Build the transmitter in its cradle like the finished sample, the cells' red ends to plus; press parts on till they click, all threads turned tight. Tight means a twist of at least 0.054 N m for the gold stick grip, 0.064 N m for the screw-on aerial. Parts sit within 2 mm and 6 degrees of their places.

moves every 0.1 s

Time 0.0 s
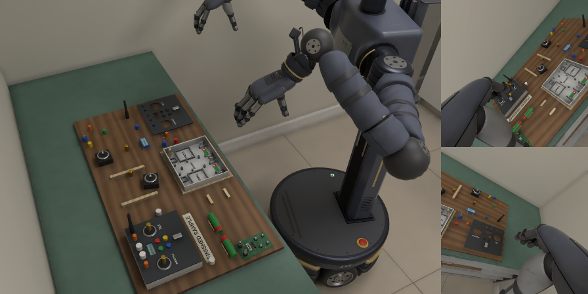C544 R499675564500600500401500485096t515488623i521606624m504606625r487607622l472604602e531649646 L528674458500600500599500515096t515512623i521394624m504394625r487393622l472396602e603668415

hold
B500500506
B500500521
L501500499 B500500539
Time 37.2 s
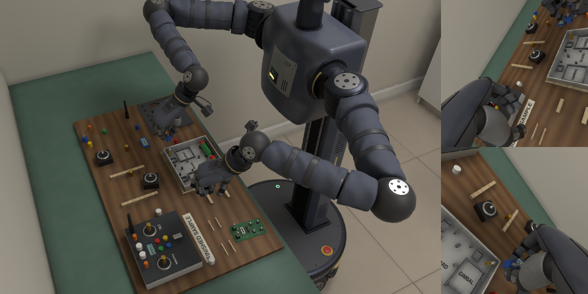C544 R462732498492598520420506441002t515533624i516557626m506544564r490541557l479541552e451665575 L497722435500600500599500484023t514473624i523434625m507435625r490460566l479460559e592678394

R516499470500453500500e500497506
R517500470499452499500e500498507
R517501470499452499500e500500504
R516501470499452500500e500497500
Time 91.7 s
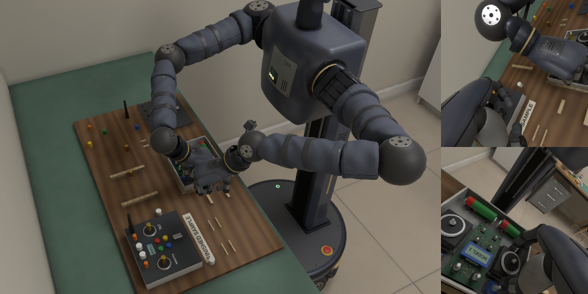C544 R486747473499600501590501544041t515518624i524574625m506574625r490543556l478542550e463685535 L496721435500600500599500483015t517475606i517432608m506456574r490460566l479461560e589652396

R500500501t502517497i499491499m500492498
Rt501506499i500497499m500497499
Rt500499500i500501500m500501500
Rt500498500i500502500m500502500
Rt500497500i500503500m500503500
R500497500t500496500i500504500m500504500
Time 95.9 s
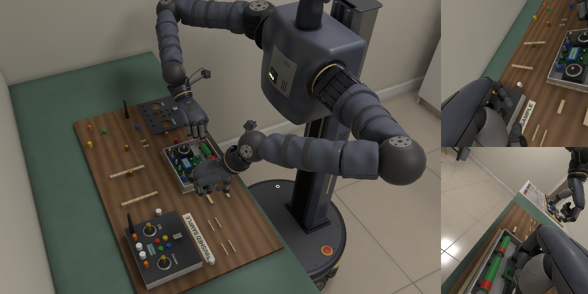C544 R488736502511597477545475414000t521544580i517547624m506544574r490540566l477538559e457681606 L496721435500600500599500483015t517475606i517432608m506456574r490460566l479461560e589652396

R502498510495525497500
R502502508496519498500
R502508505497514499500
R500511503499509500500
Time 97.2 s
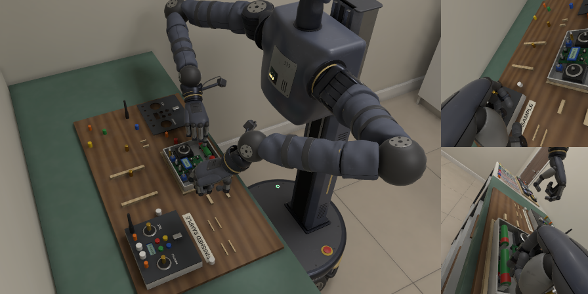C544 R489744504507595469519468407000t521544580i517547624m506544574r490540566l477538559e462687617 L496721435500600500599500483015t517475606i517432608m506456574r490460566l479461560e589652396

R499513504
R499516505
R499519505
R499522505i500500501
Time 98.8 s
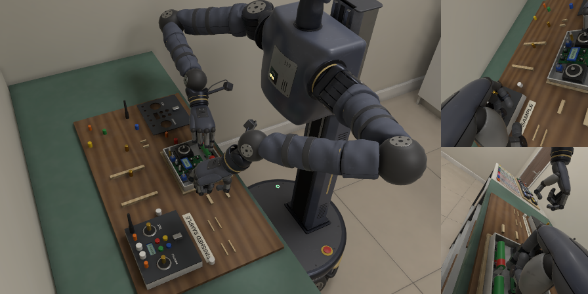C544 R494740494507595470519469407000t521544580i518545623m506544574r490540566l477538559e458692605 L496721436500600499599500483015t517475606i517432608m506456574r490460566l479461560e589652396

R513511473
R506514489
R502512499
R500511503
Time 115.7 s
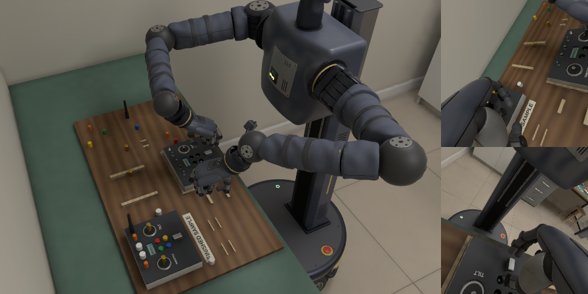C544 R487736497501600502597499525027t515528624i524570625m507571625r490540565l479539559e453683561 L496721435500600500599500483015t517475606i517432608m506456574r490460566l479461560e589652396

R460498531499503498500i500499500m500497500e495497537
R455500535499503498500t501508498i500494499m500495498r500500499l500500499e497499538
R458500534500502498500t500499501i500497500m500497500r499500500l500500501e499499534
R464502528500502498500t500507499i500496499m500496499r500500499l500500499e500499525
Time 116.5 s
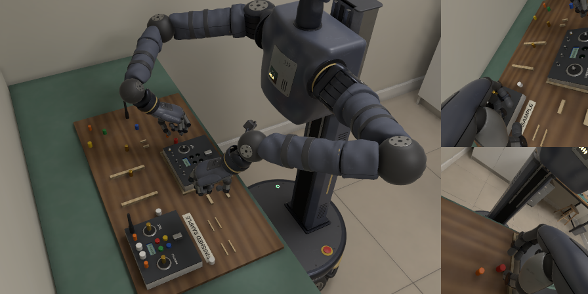C544 R465740514505600501598495521025t515527624i524567625m507567625r490540566l478539560e452684581 L496721435500600500599500483015t517475606i517432608m506456574r490460566l479461560e589651396

hold
R501500500
R501502500
R501509499500501500500
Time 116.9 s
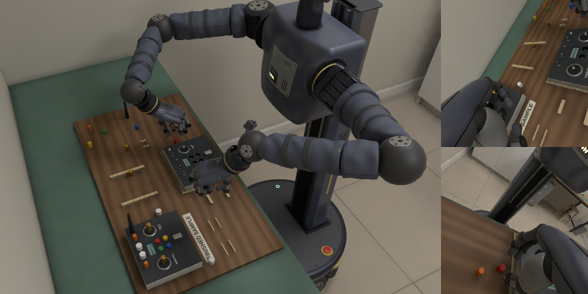C544 R465741514505600501598495521025t515527624i524567625m507567625r490540566l478539560e452684581 L496721435500600500599500483015t517475606i517432608m506456574r490460566l479461560e589651396

R501516499
R500518500
R500516500
R500510500
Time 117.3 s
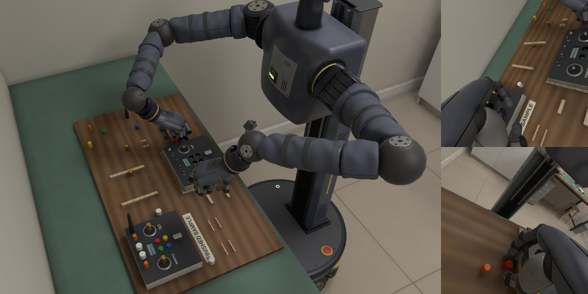C544 R465748514505600501598495520025t515527624i524567625m507567625r490540566l478539560e452688580 L496721435500600500599500483015t517475606i517432608m506456574r490460566l479461560e589651396

hold
hold
Rt500503500i500498500m500496500
Rt500504500i500497500m500495500
Rm500495500
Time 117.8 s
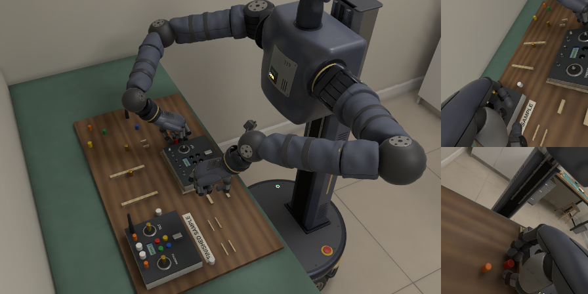C544 R465748514505600501598495520023t515528624i524566625m507565625r490540566l478539560e452688580 L496721435500600500599500483015t517475606i517432608m506456574r490460566l479461560e589651396

Rt500503501i500497501m500495500
Rt500503501i500497501m500495500
Rt500504500i500496500m500495500
Rt500506500i500494500m500495500
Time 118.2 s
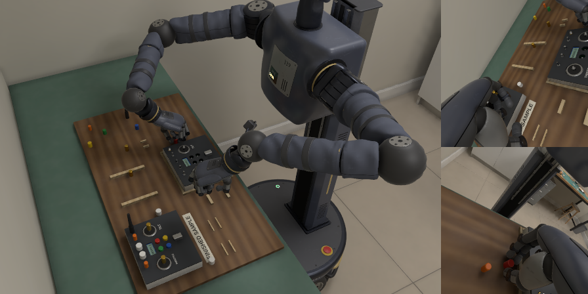C544 R465748514505600501598495520012t515533625i524562626m507558625r490540566l478539560e452688580 L496721435500600500599500483015t517475606i517432608m506456574r490460566l479461560e589651396

Rt500506500i500494500m500495500
Rt500505500i500495500m500495500
Rt500503499i500498499m500499499
Rt501507497i499497498m499498498r500500498l501500499
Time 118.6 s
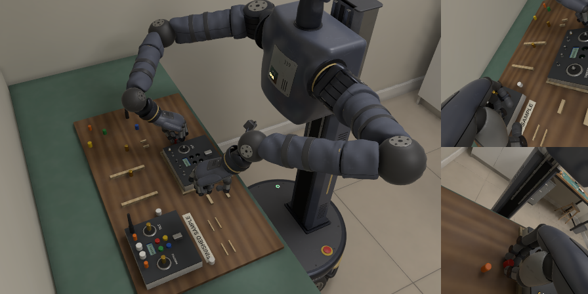C544 R465748514505600501598495520006t515536625i524558626m507554626r490540566l478539560e452688580 L496721435500600500599500483015t517475606i517432608m506456574r490460566l479461560e589651396

Rt501512495i499495497m499496497r500500497l501500497
Rt502512496
Ri499493498r500500497l501500497
Rt502509497i498492498r500500497l501500498
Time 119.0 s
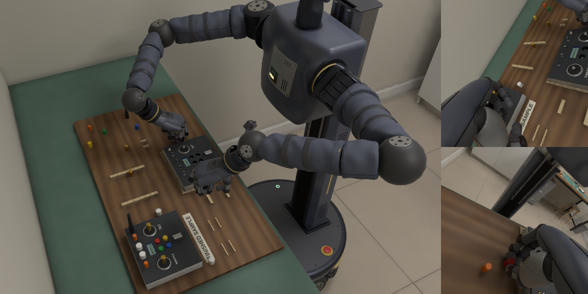C544 R465748514505600501598495520002t515539624i525559625m506553624r490540563l479539557e452688580 L496721435500600500599500483015t517475606i517432608m506456574r490460566l479461560e589651396

Rl500500498
Rr500500497l500500498
hold
R500498500r500501497l500501498
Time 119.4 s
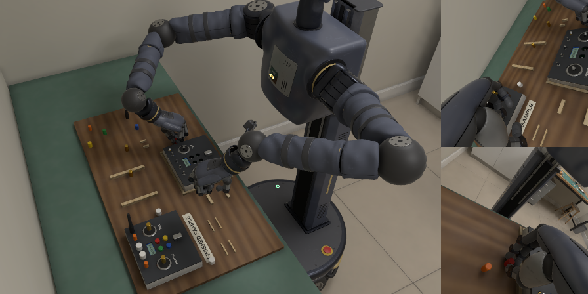C544 R465748514505600501598495520002t515539624i524559626m506552624r490540560l479539554e452688580 L496721435500600500599500483015t517475606i517432608m506456574r490460566l479461560e589651396

R500489500
R501478498e498488500
R505469492i498491497m500499500r500501498l500501498e497483494
R511466484
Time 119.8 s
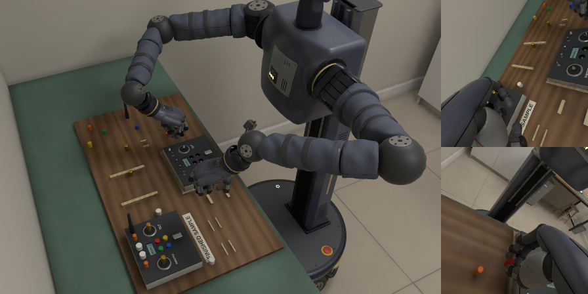C544 R466740513505600501598495520002t515539624i524559626m506552624r490541558l479541552e451684579 L496721435500600500599500483015t517475606i517432608m506456574r490460566l479461560e589651396

R517474472
R522485462r499501499l500501499
R524495458e503499460
R523501461e505501462
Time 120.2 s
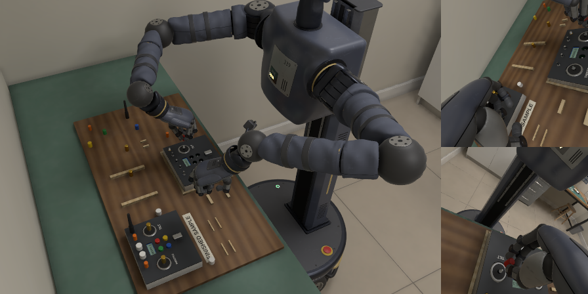C544 R475732498505600501598495520002t514539624i524559626m506552624r490542556l478542551e452681566 L496721435500600499599500483015t517475606i517432608m506456574r490460566l479461560e589651396

R516511474e505506474
R508517488e503507487
R502513496e502507496
Re501504499
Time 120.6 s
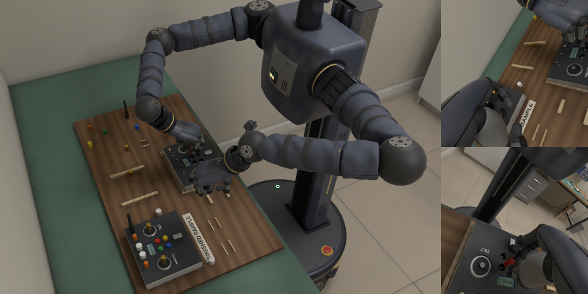C544 R480737490505600501598495520002t514539624i524559626m506552624r490542556l478542551e454684558 L496721435500600500599500483015t517475606i517432608m506456574r490460566l479461560e589651396

hold
hold
R499502501499499495500
R497504501498499490500
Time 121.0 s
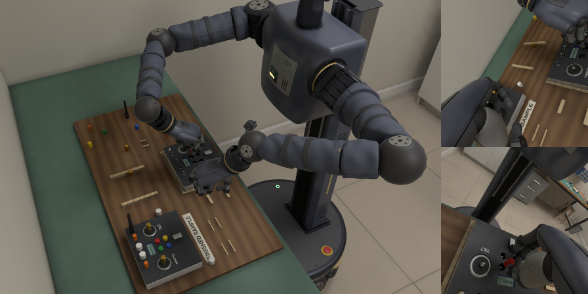C544 R480738490508600501598492521002t514539624i524559626m506552624r490542556l478542551e454685558 L496721435500600500599500483015t517475606i517432608m506456574r490460566l479461560e589651396

R496505501498500488500
R496504500498500488500
R497505500498500488500
R498505500498500489500
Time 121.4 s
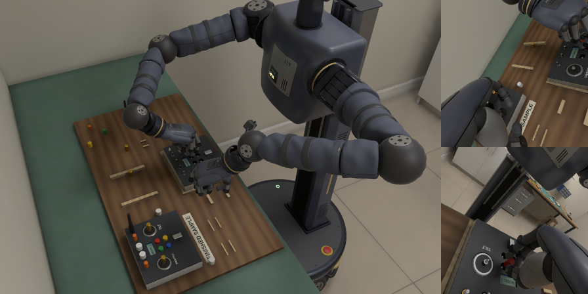C544 R479739490524597498595477521002t514539624i524559626m506552624r490542556l478542551e455691558 L496721435500600500599500483015t517475606i517432608m506456574r490460566l479461560e589651396

R499505500t503509497i498490496r500501500
R499505501
R499503501500500500500
R499501501
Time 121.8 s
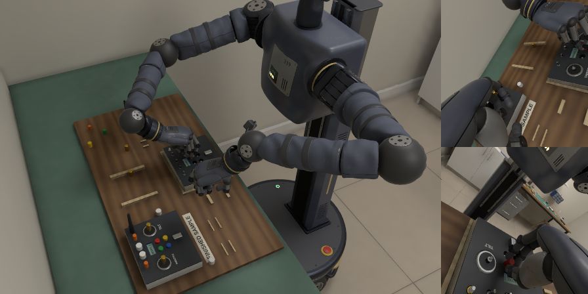C544 R478741490531595497593470522002t515538624i524558625m506552624r490543556l478542551e456694558 L496721435500600500599500483015t517475606i517432608m506456574r490460566l479461560e589651396

R498500500500500501500
R498500500501500504500
R501500500503500508500e497489498
R504501499504500512500
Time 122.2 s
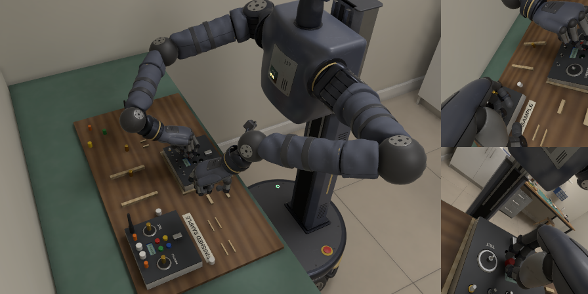C544 R478742490525597499595476521002t515538624i524558625m506552624r490543556l478542551e455691558 L496721435500600500599500483015t517475606i517432608m506456574r490460566l479461560e589651396

R505502498505500514500 L500500500
R505502498505500514500
R504501499503500509500
hold
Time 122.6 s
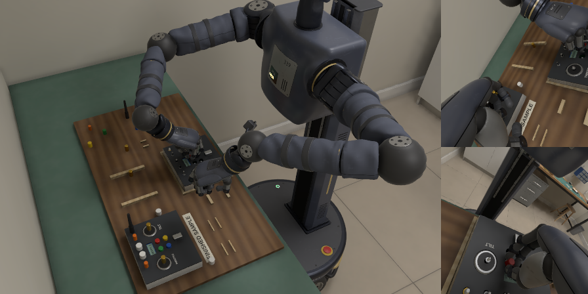C544 R479742490507600505598492520002t515538624i524558625m506552624r490543556l478542551e455687556 L496721435500600500599500483015t517475606i517432608m506456574r490460566l479461560e589651396

Rm501501500
hold
Rt502508498i498493498
Rt501503499i499498499m499500500
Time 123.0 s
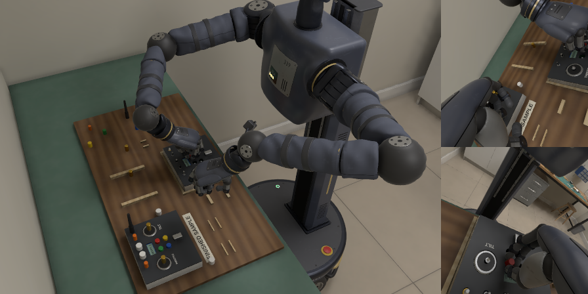C544 R479742490507600505598492520003t515538624i524558625m507553624r490543556l478542551e455687556 L496721435500600500599500483015t517475606i517432608m506456574r490460566l479461560e589651396

Rt500499500i500501500
Rt500498500i500502500m500502500
Rt500496500i500503500m500504500
Rt500495500i500504500m500505500
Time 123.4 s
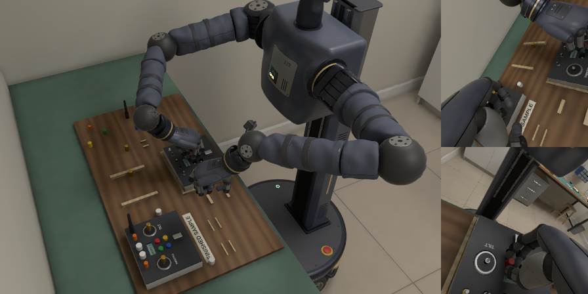C544 R479742490507600505598492520007t514536624i524561626m506554624r490543556l478542551e455687556 L496721435500600500599500483015t517475606i517432608m506456574r490460566l479461560e589651396

Rt500495500i500504499m500510501r500500503l500498504
Rt500496500i499503499m500510501r500499504l500499503
Ri499500500m501506501r500498507l501498506
Rt501498501r500499504l500500503
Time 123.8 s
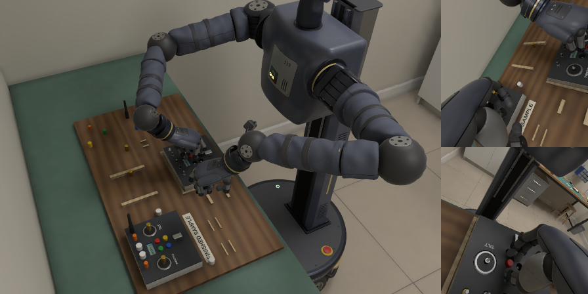C544 R479742490507600505598492520018t514531624i524565625m506564625r490541560l478540554e455687556 L496721435500600500599500483015t517475606i517432608m506456574r490460566l479461560e589651396

Rr500501504l500500503
Rm500499500r500500502l500500502
Rr500500502
Rt502499500
Rr500499501l501500501
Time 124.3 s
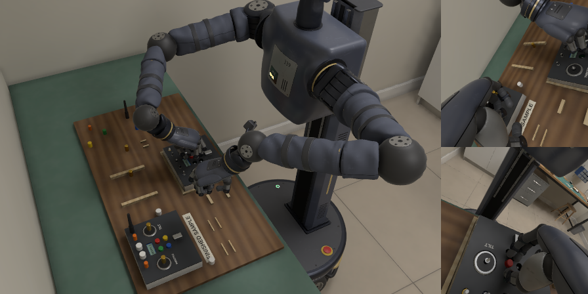C544 R479742490507600505598492520018t514531624i523564625m506563625r490541565l478540558e455687556 L496721435500600500599500483015t517475606i517432608m506456574r490460566l479461560e589651396

R499498501r500499501
R499494501t502498500
R498486503500502500500r500500501l500499501
R494481506500506500500t501496500i500504500m500504500
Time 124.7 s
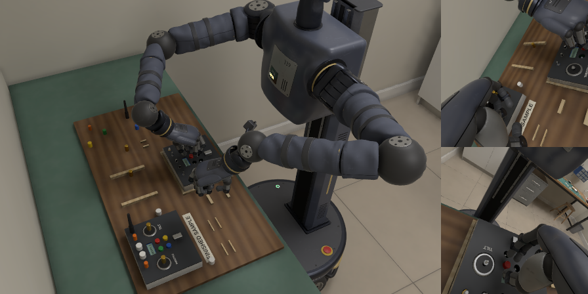C544 R478738491507600505598492518019t516529624i523564625m506563625r490540566l479539559e454686557 L496721435500600500599500483015t517475606i517432608m506456574r490460566l479461560e589651396

R481486517500518500500t499497500e492490533
R467495529499530500500
R458499537499538501500
R455500540499542501500
